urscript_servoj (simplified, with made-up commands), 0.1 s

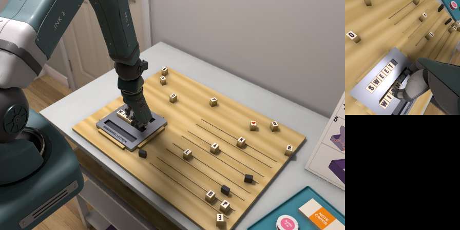R joints -19 58 110 12 109, 477 175 854, 1 61 -79, 1 -80 -61, 20, tips 15 22 124, 16 70 125, 7 43 71. Torso joints 791. Base. Camera -41 -484 1627, 54 50 -68, 67 -74 -1
servoj([-0.3368, 1.0037, 1.9141, 0.2048, 1.9070])
rq_move(203)
set_thumb([0.015, 0.022, 0.124])
set_index([0.016, 0.070, 0.125])
set_middle([0.007, 0.043, 0.071])
set_torso([0.791])
set_base([0.000, 0.000, 0.0000])

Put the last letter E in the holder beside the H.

servoj([-0.3331, 0.9647, 1.9366, 0.2209, 1.9033])
rq_move(205)
set_thumb([0.015, 0.023, 0.124])
set_index([0.015, 0.070, 0.125])
set_middle([0.007, 0.043, 0.074])
set_base([0.000, 0.000, -0.0001])
